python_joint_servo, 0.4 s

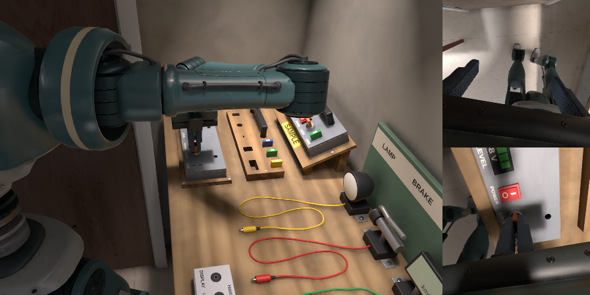R joints 81 75 -102 128 -105 76 37, 330 -302 72, 0 -1 -100, 30 -95 1, 6. L joints 112 58 -84 134 -64 99 -101, 293 196 298, 0 0 -100, 0 -100 0, 110. Torso joints 454. Base. Camera -405 -463 650, 78 10 -61, 14 -99 2
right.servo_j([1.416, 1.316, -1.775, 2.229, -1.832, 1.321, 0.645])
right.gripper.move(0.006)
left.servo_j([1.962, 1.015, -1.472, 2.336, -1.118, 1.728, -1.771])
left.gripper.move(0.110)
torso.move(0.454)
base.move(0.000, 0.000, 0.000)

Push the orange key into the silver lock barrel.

right.servo_j([1.420, 1.321, -1.767, 2.233, -1.823, 1.330, 0.643])
right.gripper.move(0.000)
